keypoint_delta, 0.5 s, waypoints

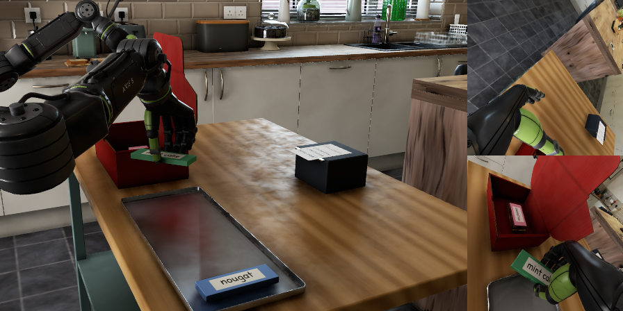R -133 299 931, 0 100 0, 33 0 94, 37, tips 15 19 124, 21 71 125, 4 72 125, -13 71 122, -27 69 109. L -228 178 1398, 68 32 -66, -37 -63 -69, 96, tips 15 12 123, 21 -106 124, 4 -106 125, -13 -107 122, -28 -104 102. Base. Camera 403, 0 31 95, 100 -1 0

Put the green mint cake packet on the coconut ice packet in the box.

R463492593491501522508501479t499511498i500494499m500498499r500497499l500500500 L500500501 B500500500
